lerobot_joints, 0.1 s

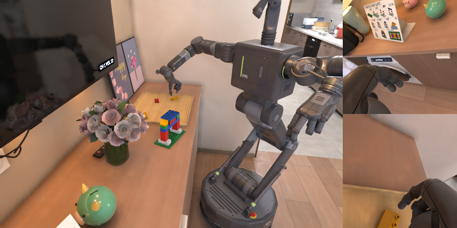R joints 93 99 -122 99 -105 96 -14, 148 -609 59, 0 0 -100, -96 -28 0, 34, tips 16 14 124, 16 80 126, 6 45 63, -10 43 56, -22 42 51. L joints 44 109 -30 124 93 -59 28, 359 418 327, 0 0 -100, -100 0 0, 77, tips 15 0 124, 24 -93 126, 6 -93 125, -10 -40 66, -21 -39 60. Torso joints 297. Base. Camera 983 671 692, -47 -75 -47, -84 54 0
{"right_j1.pos": 93.5, "right_j2.pos": 99.4, "right_j3.pos": -121.5, "right_j4.pos": 98.7, "right_j5.pos": -104.6, "right_j6.pos": 96.4, "right_j7.pos": -13.8, "right_grip.pos": 35, "right_thumb_x.pos": 15.7, "right_thumb_y.pos": 14.0, "right_thumb_z.pos": 124.2, "right_index_x.pos": 15.6, "right_index_y.pos": 80.4, "right_index_z.pos": 125.5, "right_middle_x.pos": 6.5, "right_middle_y.pos": 45.0, "right_middle_z.pos": 62.6, "right_ring_x.pos": -9.7, "right_ring_y.pos": 42.6, "right_ring_z.pos": 55.9, "right_little_x.pos": -21.6, "right_little_y.pos": 41.6, "right_little_z.pos": 50.7, "left_j1.pos": 43.6, "left_j2.pos": 108.6, "left_j3.pos": -29.7, "left_j4.pos": 123.9, "left_j5.pos": 92.8, "left_j6.pos": -59.3, "left_j7.pos": 27.7, "left_grip.pos": 81, "left_thumb_x.pos": 15.1, "left_thumb_y.pos": -0.4, "left_thumb_z.pos": 124.4, "left_index_x.pos": 24.0, "left_index_y.pos": -92.6, "left_index_z.pos": 125.6, "left_middle_x.pos": 6.4, "left_middle_y.pos": -93.1, "left_middle_z.pos": 125.4, "left_ring_x.pos": -9.9, "left_ring_y.pos": -40.1, "left_ring_z.pos": 66.1, "left_little_x.pos": -21.5, "left_little_y.pos": -39.5, "left_little_z.pos": 59.6, "t1.pos": 297.2, "forward.pos": 0.0, "left.pos": 0.0, "turn_left.pos": 0.0}

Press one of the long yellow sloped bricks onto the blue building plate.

{"right_j1.pos": 93.5, "right_j2.pos": 99.4, "right_j3.pos": -121.5, "right_j4.pos": 98.8, "right_j5.pos": -104.7, "right_j6.pos": 96.4, "right_j7.pos": -13.8, "right_grip.pos": 35, "right_thumb_x.pos": 16.1, "right_thumb_y.pos": 14.4, "right_thumb_z.pos": 124.1, "right_index_x.pos": 15.6, "right_index_y.pos": 80.5, "right_index_z.pos": 125.2, "right_middle_x.pos": 6.7, "right_middle_y.pos": 44.8, "right_middle_z.pos": 63.2, "right_ring_x.pos": -9.8, "right_ring_y.pos": 42.8, "right_ring_z.pos": 55.6, "right_little_x.pos": -21.2, "right_little_y.pos": 41.6, "right_little_z.pos": 50.7, "left_j1.pos": 43.6, "left_j2.pos": 108.6, "left_j3.pos": -29.6, "left_j4.pos": 123.9, "left_j5.pos": 92.8, "left_j6.pos": -59.3, "left_j7.pos": 27.7, "left_grip.pos": 80, "left_thumb_x.pos": 15.2, "left_thumb_y.pos": 0.0, "left_thumb_z.pos": 124.5, "left_index_x.pos": 24.2, "left_index_y.pos": -93.2, "left_index_z.pos": 125.6, "left_middle_x.pos": 6.4, "left_middle_y.pos": -93.3, "left_middle_z.pos": 125.4, "left_ring_x.pos": -9.9, "left_ring_y.pos": -40.2, "left_ring_z.pos": 65.4, "left_little_x.pos": -21.0, "left_little_y.pos": -39.5, "left_little_z.pos": 59.3, "t1.pos": 297.2, "forward.pos": 0.0, "left.pos": 0.0, "turn_left.pos": 0.0}
